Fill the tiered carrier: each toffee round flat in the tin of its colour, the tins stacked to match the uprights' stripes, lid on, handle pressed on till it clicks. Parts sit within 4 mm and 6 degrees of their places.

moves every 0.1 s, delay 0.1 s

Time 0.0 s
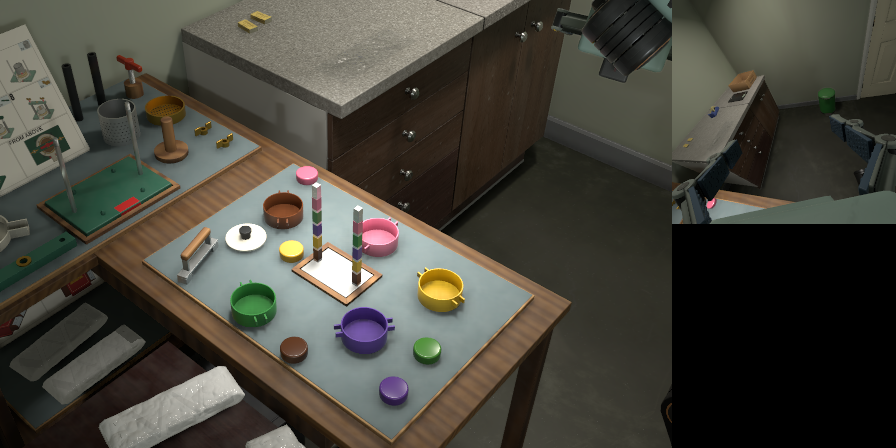C541 R596628490533548581591508459138e637534443

hold
B500499501
B501498503
B502495506
B502492510
B503490513
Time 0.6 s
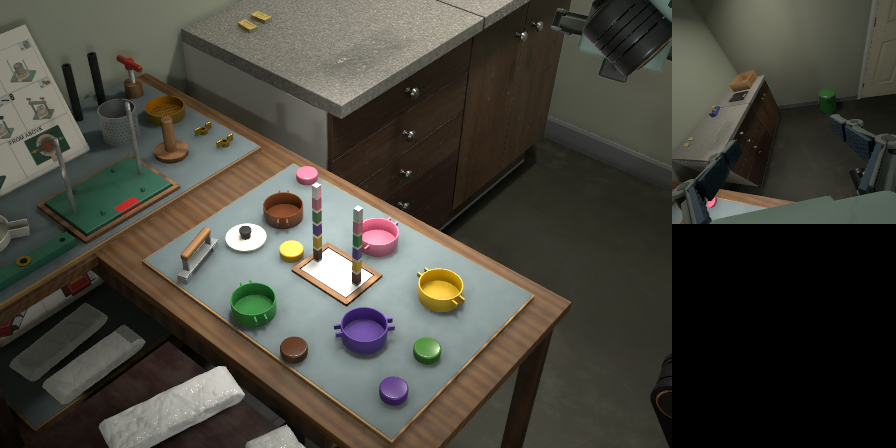C541 R596628490532548582591508459138e637534444

B504488516
B504485519
B505482522
B506480524
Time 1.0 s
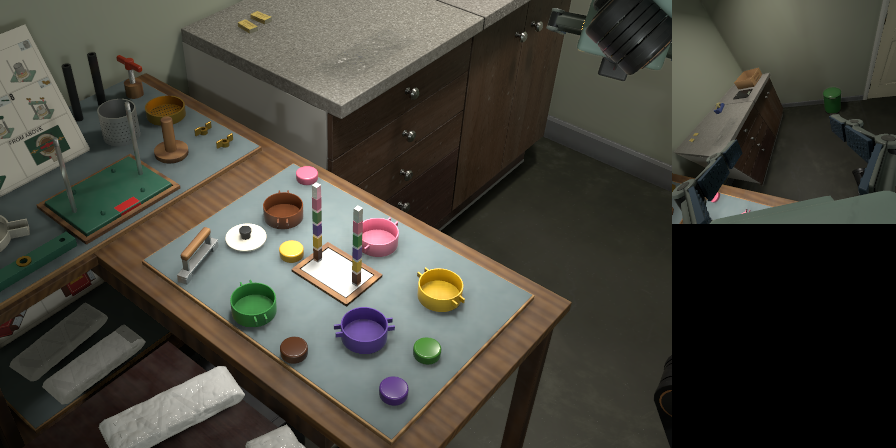C541 R594628491529548583593508463138e638534447

B507479527
B507477530
B508474533
B509472535
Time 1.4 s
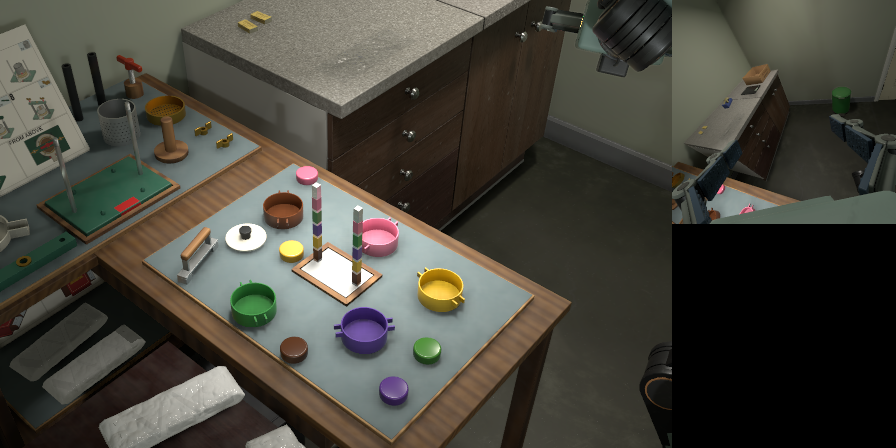C541 R591628494521548585596508472138e638534454

B509471537
B510469539
B511468541
B511467543
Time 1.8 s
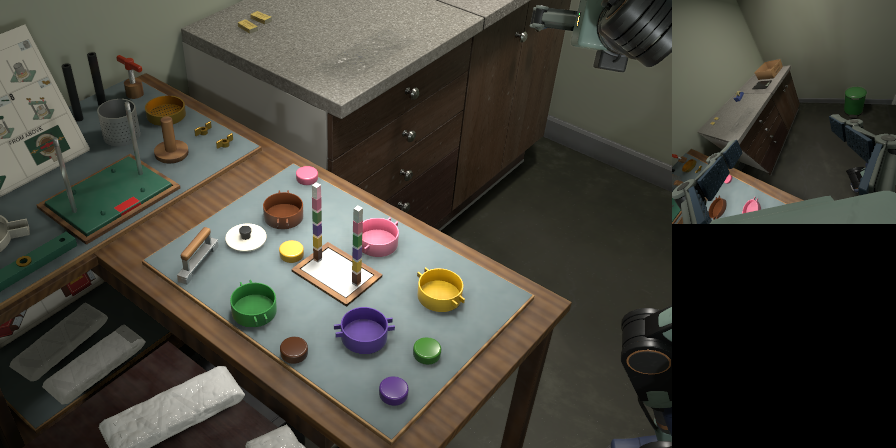C541 R588628498512548587598508483138e639534463

B511465545
B511464546
B512463547
B513463547
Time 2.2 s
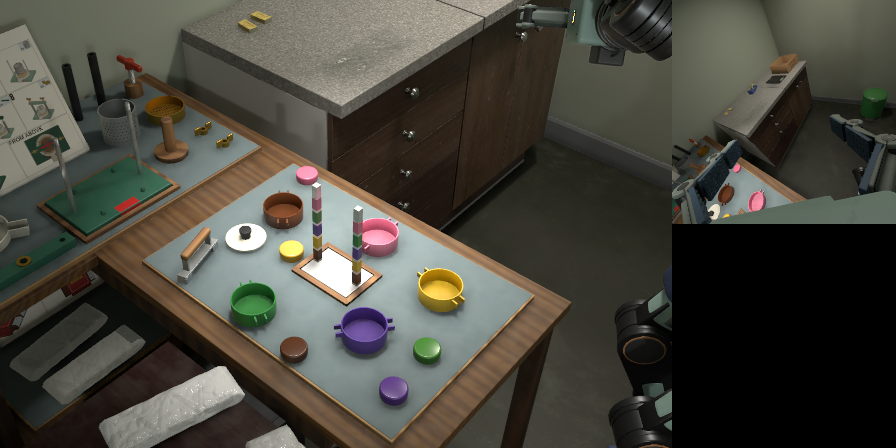C541 R583628501501548588600508494138e638534474

B513462548
B513461549
B512461549
B513461550
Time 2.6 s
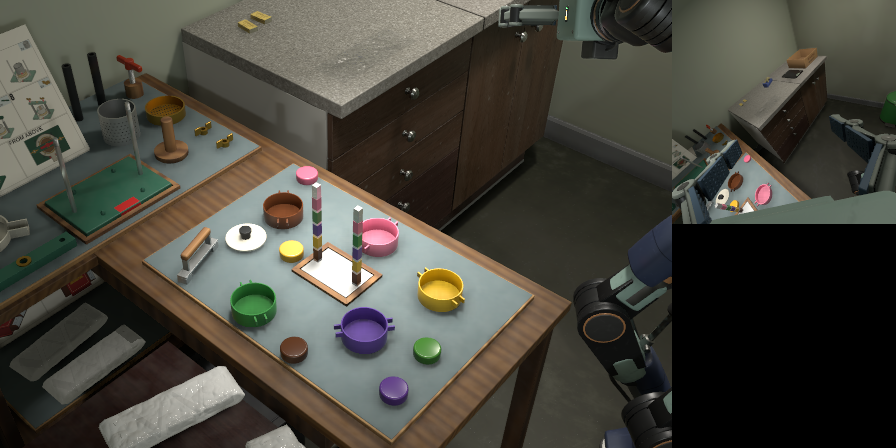C541 R575628505487548587599508511138e634534486

B513461550
B513462549
B513462550
B513462549
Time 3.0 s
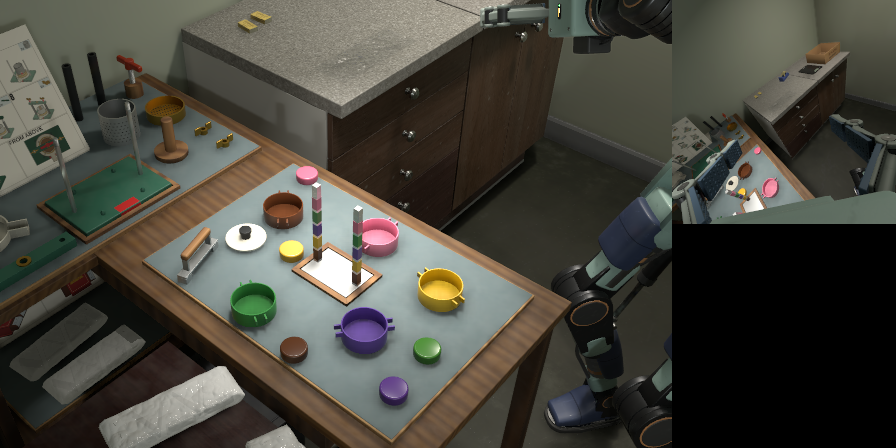C541 R569628507475548584597508524138e630534497

B512462548
B512463547
B512464546
B512465545
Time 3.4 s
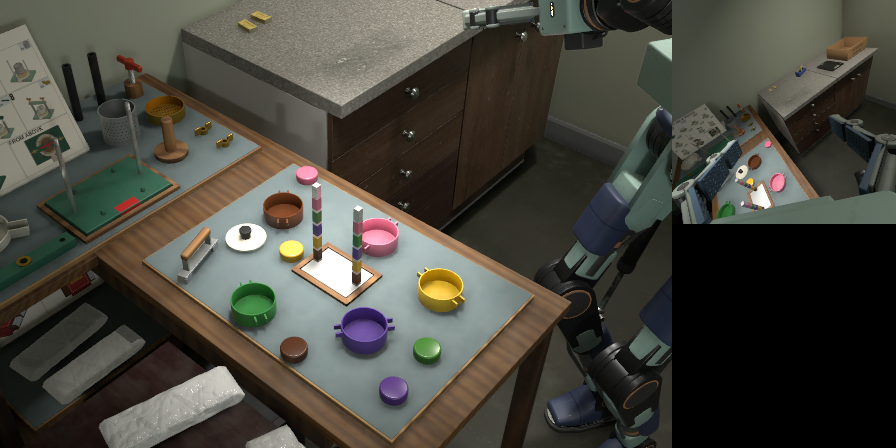C541 R562628508463548579592508538138e624534507

B511467543
B510469540
B509469539
B509471537
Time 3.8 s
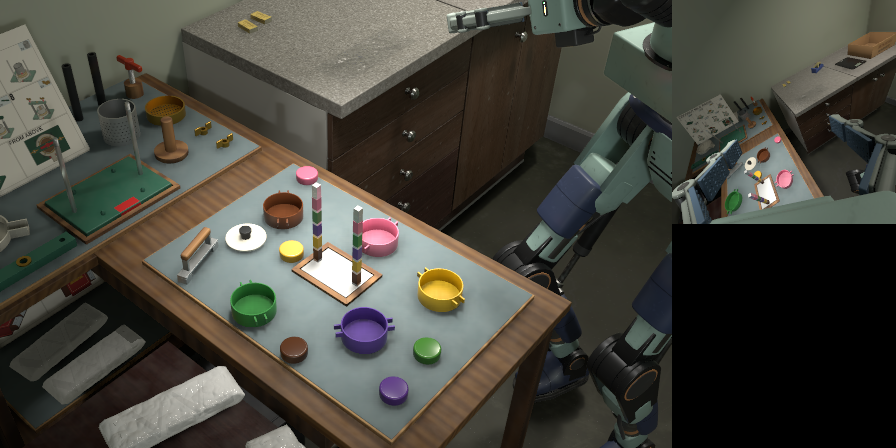C541 R555628508451548573585508552138e617534515

B509473535
B508474532
B507477529
B506479527
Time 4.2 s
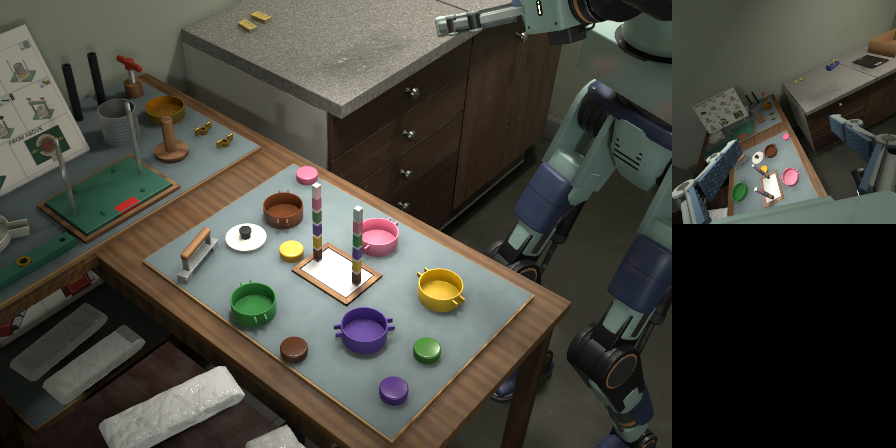C541 R550628507444548567579508561138e610534521

B506481524
B505483522
B505485519
B504488515
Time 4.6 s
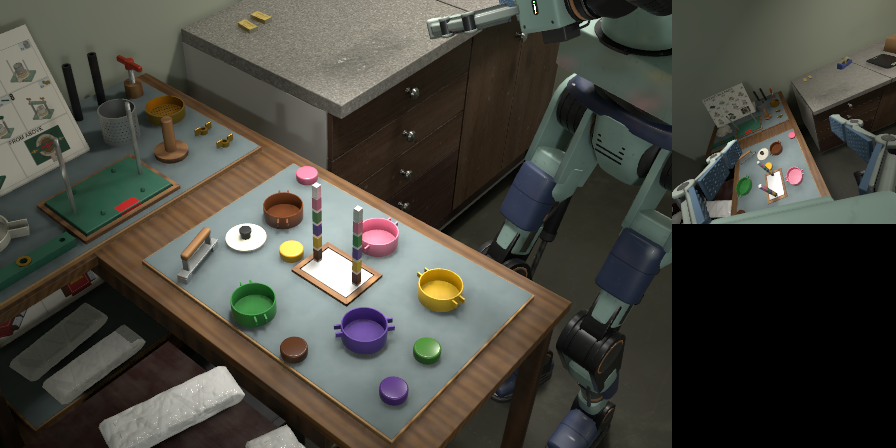C541 R546628507439548563574508566138e606534525

B503491512
B502493509
B501495506
hold
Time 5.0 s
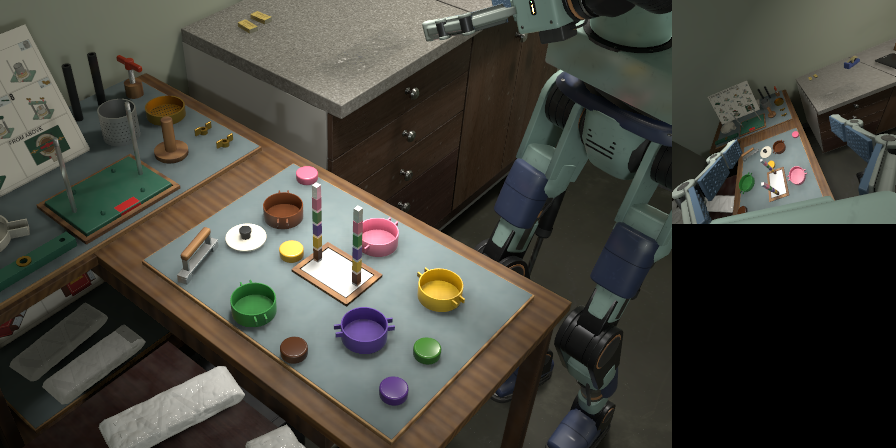C541 R544628506436548560572508569138e603534527

hold
hold
R499501500
R497504499500500499500
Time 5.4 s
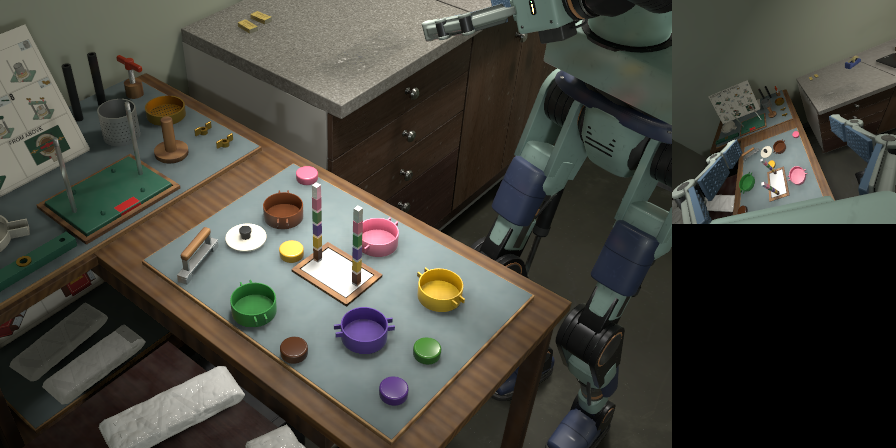C541 R544628506436548560571508570138e603534527

R494508498499499497500
R490513497499498495500
R486518496498497494500
R481522494497496492500e493503495
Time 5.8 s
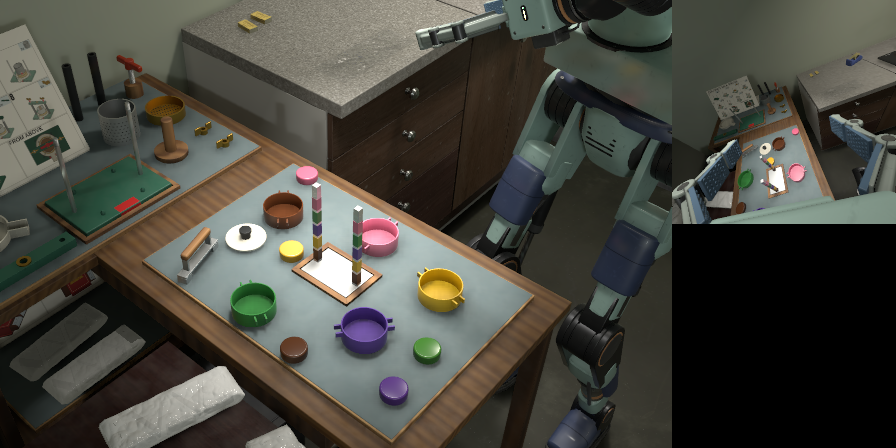C541 R542631505437551559571505571138e601534526

R477526494497495491500e492504494
R475530493497493490500e489505494
R471533493496492490500e487506495
R468535493495491489500e486507495
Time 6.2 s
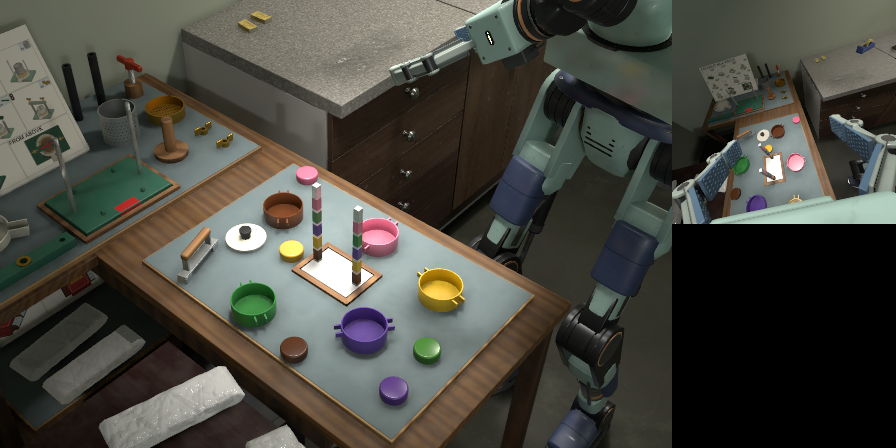C541 R532643502441561552566499575138e596536523

R465536494494490489500e485507495
R462536495494488490500e483508495
R461536497494486491500e481509496
R458536499494485491500e480510496
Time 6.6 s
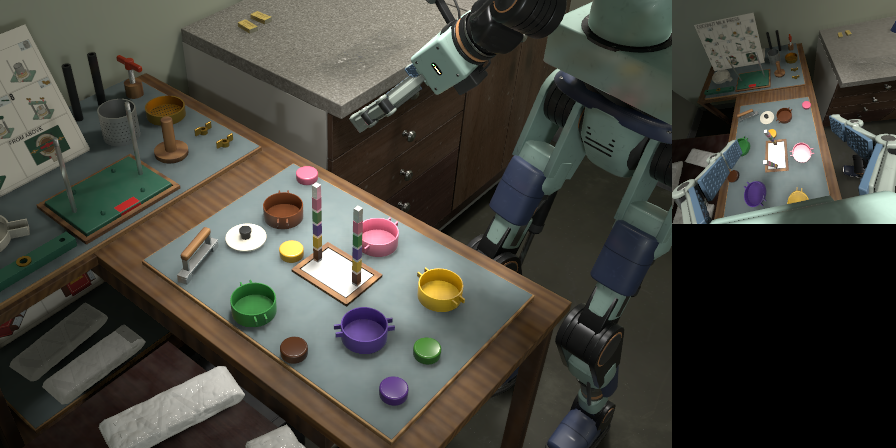C541 R517659500445574539554495584138e589540520

R457533502494484492500e480511496
R456531505494482494500e480512497
R457528508494481496500e479513498
R459524511494480497500e479514498
